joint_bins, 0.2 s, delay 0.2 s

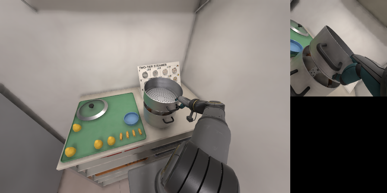R joints 58 -19 1 133 69 60 -101, 363 -157 195, 40 8 -91, 90 17 40, 0, tips 12 32 104, 17 41 105, 4 44 105. Torso joints 436. Base. Camera 21 136 618, 73 -21 -65, -27 -96 0

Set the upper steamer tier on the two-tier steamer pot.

128 128 128 128 128 128 128 0 128 128 128 128 128 128 128 128 128 128 128 128 128
